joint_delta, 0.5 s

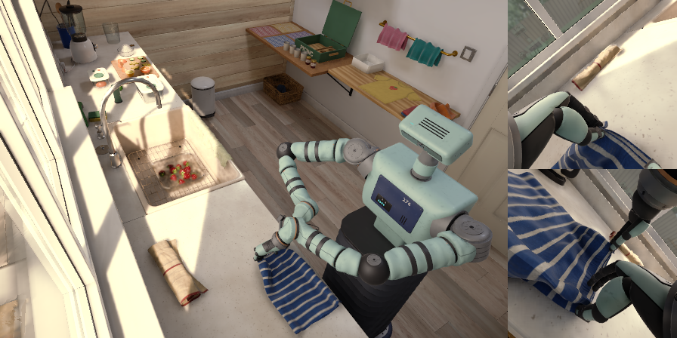R joints 43 61 -69 130 44 -90 112, 391 -190 924, 4 0 -100, 100 0 4, 36, tips 12 15 104, 17 64 105, 3 64 105. L joints 85 3 -83 65 65 -75 113, 506 -173 976, 1 -17 -99, -100 7 -2, 0, tips 12 -28 105, 17 -39 104, 4 -39 104. Torso joints 338. Base. Camera 938 397 2063, -41 -62 -67, -86 51 6

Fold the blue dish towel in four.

R508499501490526506488492t501506500i500495500m500496500 L500500500499500500499500t504477491i499513494m500505497 B500500500
